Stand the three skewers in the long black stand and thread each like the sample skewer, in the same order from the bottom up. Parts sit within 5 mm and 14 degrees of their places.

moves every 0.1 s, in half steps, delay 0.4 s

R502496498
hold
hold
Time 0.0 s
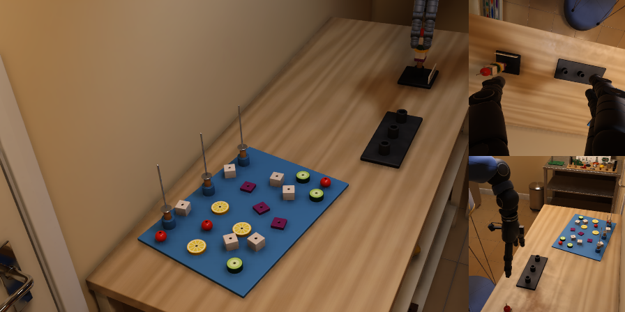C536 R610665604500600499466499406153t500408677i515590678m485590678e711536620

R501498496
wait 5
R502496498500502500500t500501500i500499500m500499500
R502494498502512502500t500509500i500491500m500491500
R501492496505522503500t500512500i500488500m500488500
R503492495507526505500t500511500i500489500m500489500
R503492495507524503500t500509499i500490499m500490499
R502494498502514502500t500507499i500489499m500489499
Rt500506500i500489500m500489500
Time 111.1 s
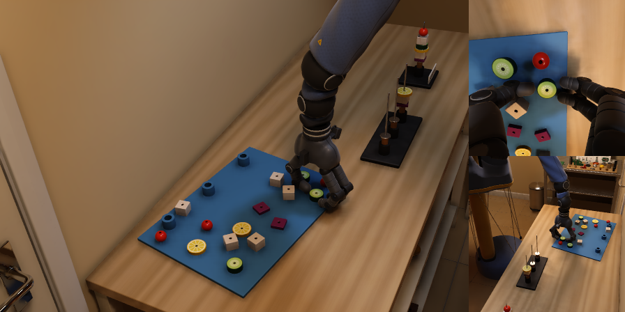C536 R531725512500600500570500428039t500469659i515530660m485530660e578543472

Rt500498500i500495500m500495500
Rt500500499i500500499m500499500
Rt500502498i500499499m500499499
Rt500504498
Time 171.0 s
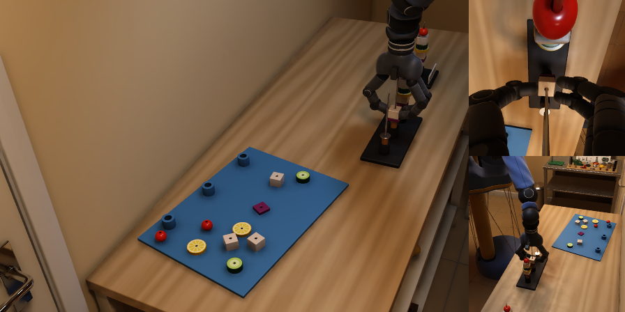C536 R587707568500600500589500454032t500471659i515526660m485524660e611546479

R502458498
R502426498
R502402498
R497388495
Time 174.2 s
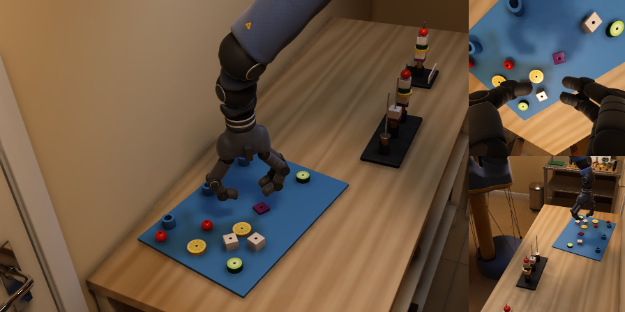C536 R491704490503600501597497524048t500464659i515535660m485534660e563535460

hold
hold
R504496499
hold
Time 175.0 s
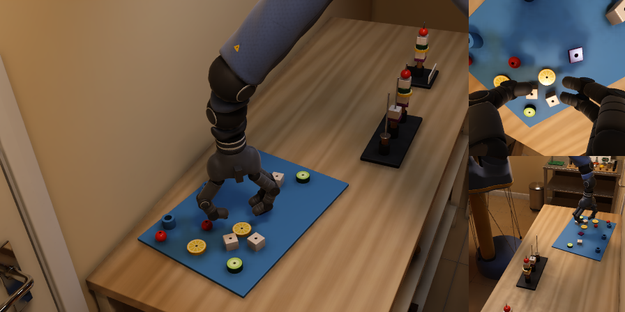C536 R487712486502600501597498525048t500464659i515535660m485534660e557540462

hold
hold
R503518497
R503538497498500500500
R504552499
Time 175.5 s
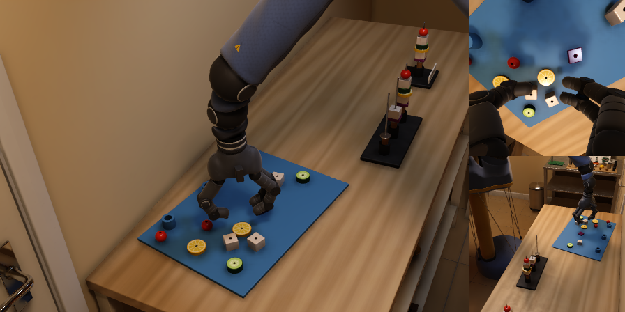C536 R487712487502600501597498525048t500464659i515535660m485534660e558540463

R504550499
R503538497
R502522498
R502508498
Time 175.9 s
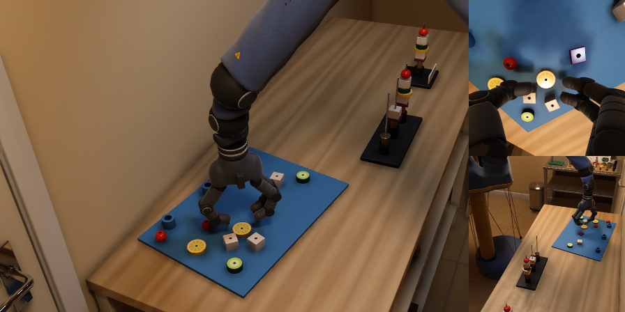C536 R487718487502600500597498525048t500464659i515535660m485534660e556543464

hold
hold
Rt500503500i500496500m500496500
Rt500504500i500495500m500495500
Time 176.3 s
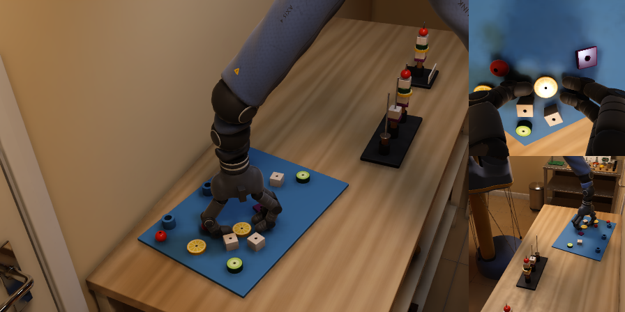C536 R487725487502600500597498525048t500464658i515535660m485534660e554550467

hold
Rt500506500i500495500m500495500
Ri500495500m500495500
Rt500504501
Rt500498501i500500501m500496501
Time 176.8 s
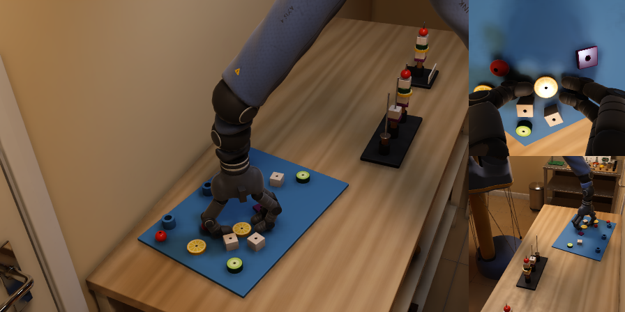C536 R487726487501600500597499525044t500466658i515532660m485532660e554550468

Ri500501500m500495500
Rt500499500i500499500m500500499
Rt500502499i500498499m500500499
Rt500504499i500496499m500500499
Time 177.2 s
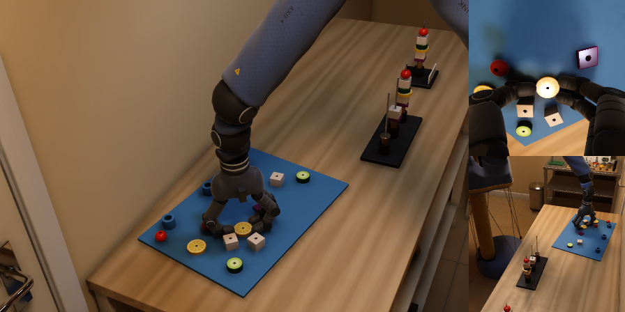C536 R487726487501600500597499525034t500471658i515528660m485526660e554550468

Rt500504499m500497499
Rt500504499i500496499m500496499
Rt500504499
hold
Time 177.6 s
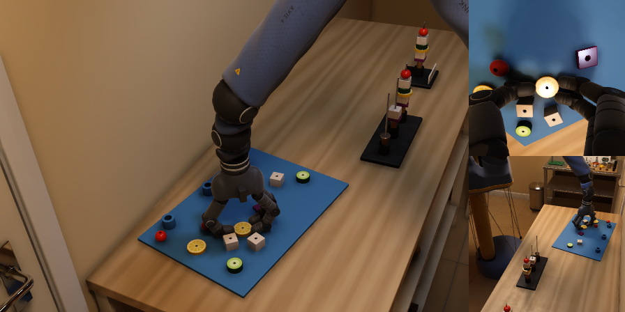C536 R488726487501600500597499525034t500470658i515528660m485525660e554550468

hold
R503496497t500504499i500496499
R503492497
R503488497
R502482500
R502476498
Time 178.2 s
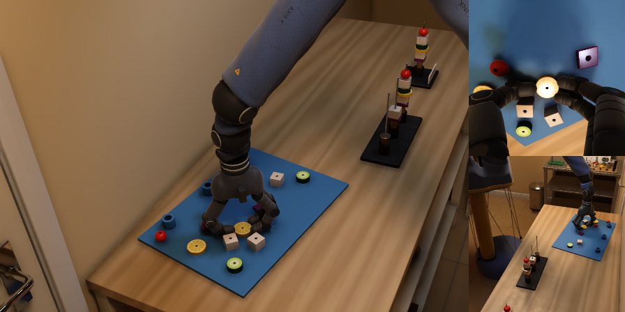C536 R487726487501600500597499525031t500472657i515526659m485524659e554550468

R502470498
R502464498t500505498m500496499
R504456499e505480487
R511446506500502500500
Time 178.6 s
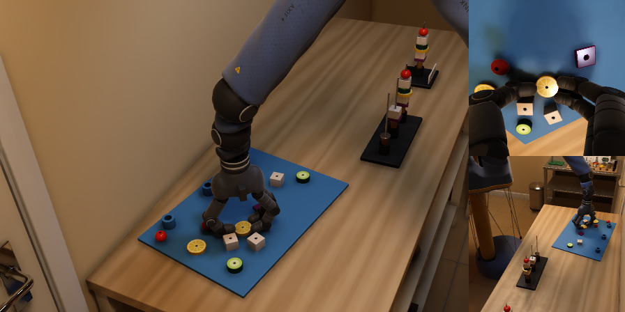C536 R488724487502600500597498525030t500472658i515525659m485524659e554549467

R524440517500506500500
R549446537500510500500
R571456556500516500500
R581462564500518500500
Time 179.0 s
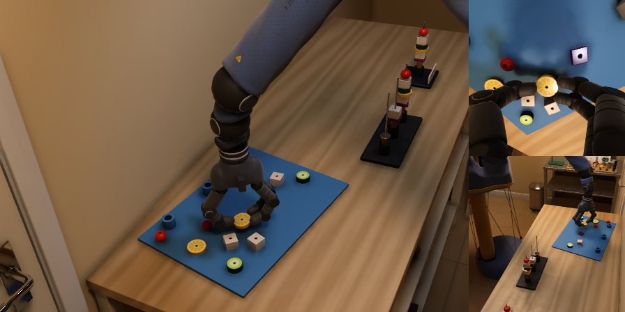C536 R488717487501600500597499525030t500472658i515525659m485523659e557544465

R582462566500518500500e555484507
R581462564502518500500
R581460564502520498500
R581460564500520498500
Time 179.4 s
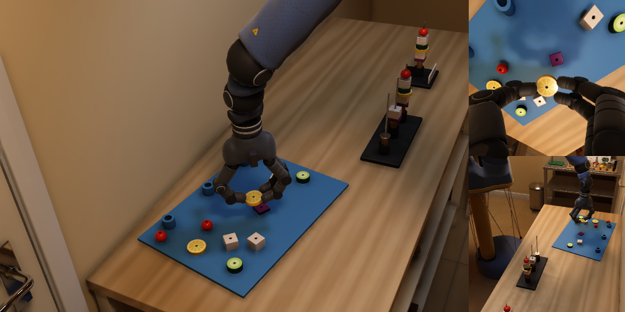C536 R497707494501600500598499518030t500472658i515525659m485523659e568537464

R582460566500518500500
R584462566502518500500
R583462564502518500500
R581462564500518500500
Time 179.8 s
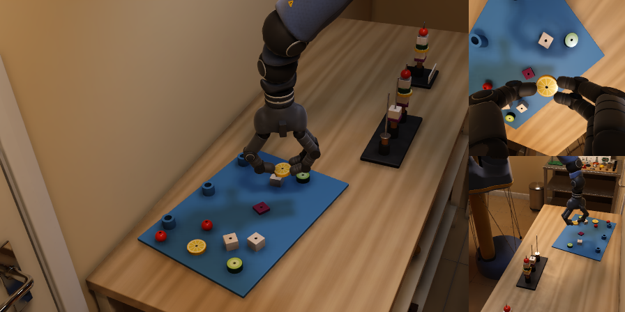C536 R511700506500600500600500506030t500472658i515525659m485523660e582531464

R581460564500518500500
R581460564502518498500
R581462564502520498500
R581462564500520500500
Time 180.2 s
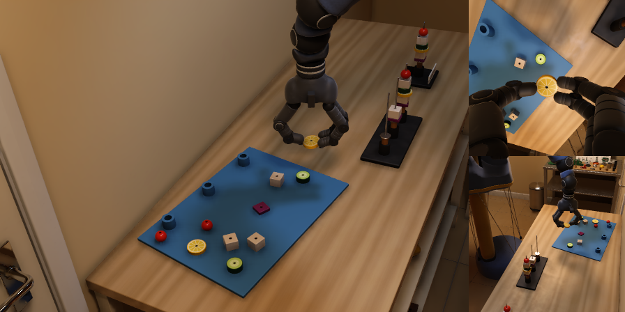C536 R529693521500600500600500492030t500472658i515525659m485523660e594528464

R583462564500518500500
R583464564500518500500
R581466564502518500500
R576474561502514500500
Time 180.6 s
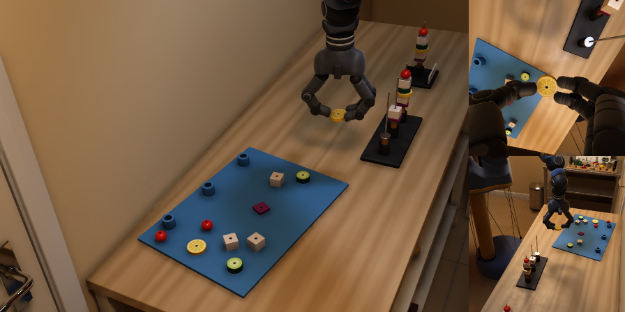C536 R548684537500600500597499477030t500472658i515525659m485523660e604526463

R571482556502512500500
R567490553502510498500
R566494551500508498500
R561500548500508500500
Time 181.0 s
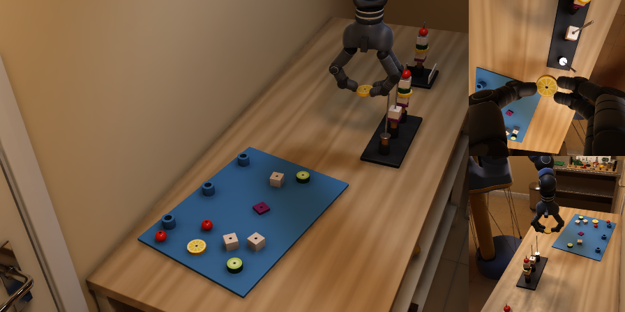C536 R565677551500600500593500464030t500472658i515525659m485523660e612526463

R552504540502508500500
R534508525
R516512509
R504510501
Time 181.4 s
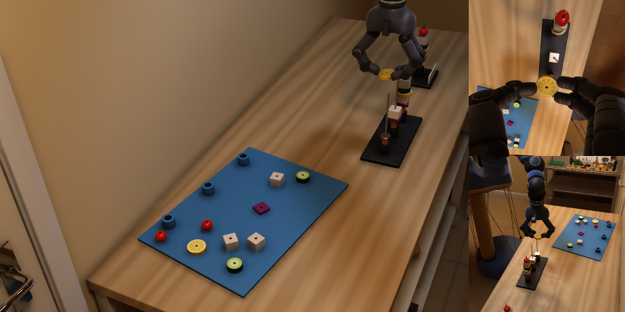C536 R580675563500600500590500457030t500472658i515525659m485523660e616529466

hold
hold
hold
hold
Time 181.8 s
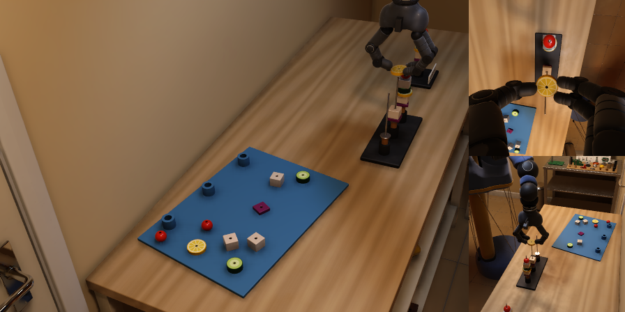C536 R587677569500600500589500454030t500472658i515525659m485523660e618532469

hold
hold
R499496496
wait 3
R501500496
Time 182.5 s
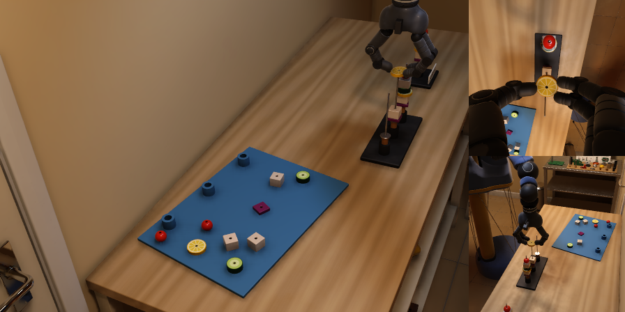C536 R587678570500600500589500454030t500472658i515525659m485523660e618533469

R501502494i500497500m500496498
R501504494
R501504494
R501506494
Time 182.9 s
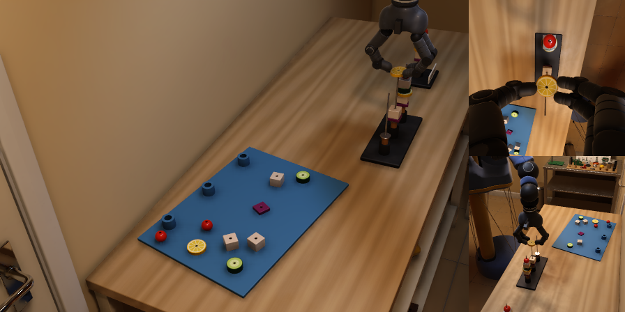C536 R587678569501600500589500454030t500472658i515525659m485523660e618533469

R499506494
R499506494
R499508496
R502512498
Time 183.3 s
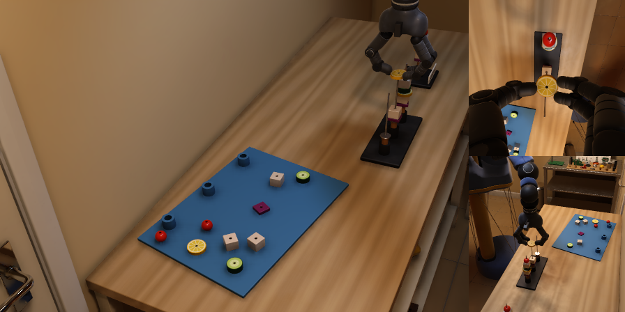C536 R587679569501600500589500454030t500472658i515525660m485523659e618533469

R502518502
R502530502
R502544500
R501560496
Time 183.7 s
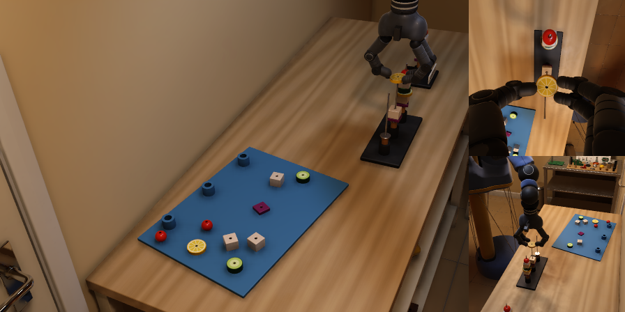C536 R586682568501600500589500454030t500472658i515525660m485523659e618534470

R502566498
R502558498
R502540498
R499518496
